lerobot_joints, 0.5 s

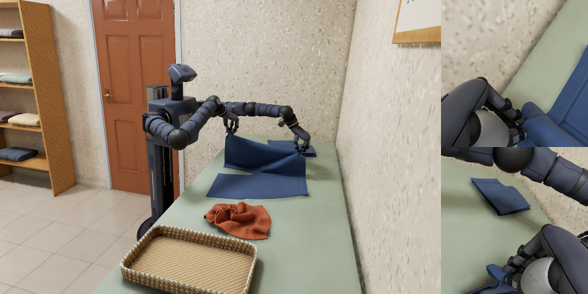R joints 87 27 -63 121 83 -73 34, 390 55 230, -5 17 -98, 46 88 13, 0, tips 13 39 124, 21 50 125, 3 49 125, -13 47 122, -27 48 110. L joints 95 17 -85 47 65 -71 30, 762 174 155, -4 14 -99, -100 0 4, 2, tips 16 -34 125, 22 -51 126, 4 -52 126, -12 -47 122, -28 -49 110. Torso joints 585. Base. Camera 1239 -1321 691, -52 79 -33, 83 56 2
{"right_j1.pos": 87.1, "right_j2.pos": 27.0, "right_j3.pos": -62.5, "right_j4.pos": 120.7, "right_j5.pos": 83.3, "right_j6.pos": -72.5, "right_j7.pos": 34.1, "right_grip.pos": 0, "right_thumb_x.pos": 13.2, "right_thumb_y.pos": 38.6, "right_thumb_z.pos": 124.3, "right_index_x.pos": 20.9, "right_index_y.pos": 49.6, "right_index_z.pos": 125.4, "right_middle_x.pos": 2.6, "right_middle_y.pos": 49.3, "right_middle_z.pos": 125.3, "right_ring_x.pos": -12.7, "right_ring_y.pos": 47.2, "right_ring_z.pos": 121.9, "right_little_x.pos": -27.2, "right_little_y.pos": 48.4, "right_little_z.pos": 109.6, "left_j1.pos": 94.7, "left_j2.pos": 16.7, "left_j3.pos": -84.9, "left_j4.pos": 46.8, "left_j5.pos": 65.4, "left_j6.pos": -71.4, "left_j7.pos": 29.7, "left_grip.pos": 2, "left_thumb_x.pos": 16.4, "left_thumb_y.pos": -34.5, "left_thumb_z.pos": 125.2, "left_index_x.pos": 21.7, "left_index_y.pos": -50.6, "left_index_z.pos": 125.8, "left_middle_x.pos": 4.0, "left_middle_y.pos": -51.5, "left_middle_z.pos": 125.7, "left_ring_x.pos": -12.5, "left_ring_y.pos": -46.5, "left_ring_z.pos": 122.0, "left_little_x.pos": -27.9, "left_little_y.pos": -49.4, "left_little_z.pos": 109.7, "t1.pos": 584.5, "forward.pos": 0.0, "left.pos": 0.0, "turn_left.pos": 0.0}

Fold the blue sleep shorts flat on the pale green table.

{"right_j1.pos": 87.3, "right_j2.pos": 24.0, "right_j3.pos": -63.1, "right_j4.pos": 118.5, "right_j5.pos": 83.6, "right_j6.pos": -72.1, "right_j7.pos": 32.2, "right_grip.pos": 0, "right_thumb_x.pos": 19.2, "right_thumb_y.pos": 70.5, "right_thumb_z.pos": 109.2, "right_index_x.pos": 19.1, "right_index_y.pos": 30.7, "right_index_z.pos": 116.2, "right_middle_x.pos": 4.4, "right_middle_y.pos": 40.8, "right_middle_z.pos": 121.0, "right_ring_x.pos": -12.5, "right_ring_y.pos": 47.4, "right_ring_z.pos": 121.6, "right_little_x.pos": -27.1, "right_little_y.pos": 48.4, "right_little_z.pos": 109.6, "left_j1.pos": 94.5, "left_j2.pos": 21.8, "left_j3.pos": -84.6, "left_j4.pos": 51.9, "left_j5.pos": 64.3, "left_j6.pos": -72.7, "left_j7.pos": 32.0, "left_grip.pos": 0, "left_thumb_x.pos": 19.0, "left_thumb_y.pos": -69.8, "left_thumb_z.pos": 108.7, "left_index_x.pos": 18.8, "left_index_y.pos": -31.1, "left_index_z.pos": 116.9, "left_middle_x.pos": 4.8, "left_middle_y.pos": -41.2, "left_middle_z.pos": 120.3, "left_ring_x.pos": -12.5, "left_ring_y.pos": -47.0, "left_ring_z.pos": 122.0, "left_little_x.pos": -27.8, "left_little_y.pos": -49.8, "left_little_z.pos": 109.7, "t1.pos": 584.4, "forward.pos": 0.0, "left.pos": 0.0, "turn_left.pos": -2.8}
